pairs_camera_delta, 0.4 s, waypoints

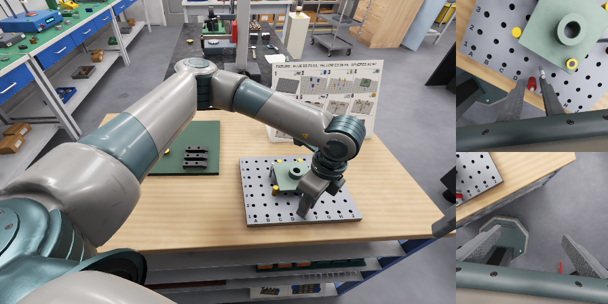R 429 159 337, 0 71 71, 86 36 -36, 128. L 217 156 581, 0 71 71, 74 -47 47, 32. Base. Head 31 45. Camera 575, 0 -71 -71

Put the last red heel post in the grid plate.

R: position x=+0 y=+0 z=+0 rotation rx=+0.0 ry=+0.1 rz=-0.1 | L: position x=-12 y=-54 z=-45 rotation rx=-0.1 ry=+0.0 rz=+0.0 | base forward=+0 left=+0 turn_left=+0.0
